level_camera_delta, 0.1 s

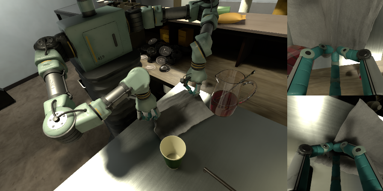R -51 543 433, 6 100 3, 85 -6 52, 5, tips 0 -12 143, 4 1 142, -11 9 145. L 181 541 566, -5 100 -3, -90 -3 44, 3, tips 0 12 145, 12 -5 144, -3 -1 146. Camera 1519, -10 68 73, 99 15 0

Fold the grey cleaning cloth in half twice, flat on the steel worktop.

R486462502498493503513t500520488i476488480m528480475 L475459518502492497522t500477485i471514477m531517470
